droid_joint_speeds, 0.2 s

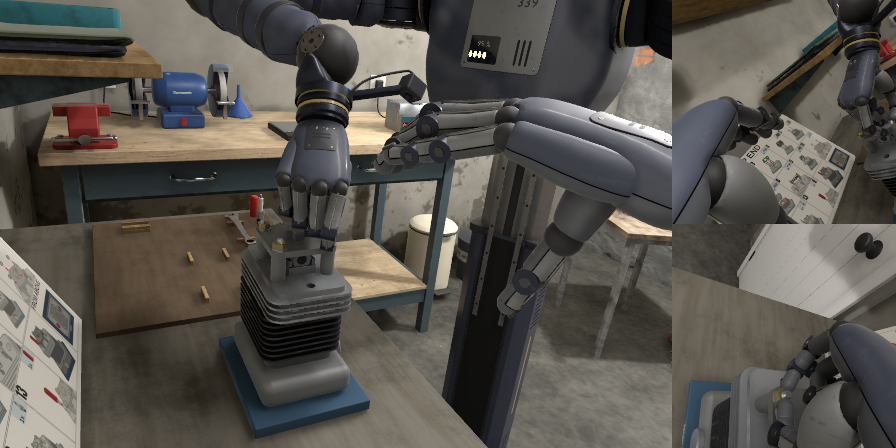R joints 89 31 -105 112 51 -52 59, 492 -2 1053, -1 1 -100, 78 62 0, 0, tips 16 36 106, 18 58 108, 7 44 65, -10 41 58, -21 41 53. L joints 51 36 -27 64 120 -87 -74, 593 197 1166, 3 -65 -76, -3 76 -65, 96, tips 15 12 123, 21 -106 124, 4 -107 125, -13 -107 121, -28 -103 103. Torso joints 838. Base. Camera 896 335 1286, -73 -58 -36, -65 76 7

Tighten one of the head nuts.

[-0.06, -0.04, 0.06, 0.06, -0.17, -0.26, 0.39, 1.00, -0.005, -0.005, 0.004, 0.000, 0.000, 0.000, 0.000, 0.005, -0.002, 0.000, 0.003, -0.006, -0.001, 0.002, -0.005, 0.00, 0.00, 0.00, 0.01, 0.00, 0.00, 0.00, 0.00, 0.000, 0.000, 0.000, 0.000, 0.000, 0.000, 0.000, 0.000, 0.000, 0.000, 0.000, 0.000, 0.000, 0.000, 0.000, 0.000, 0.000, 0.000, 0.00]
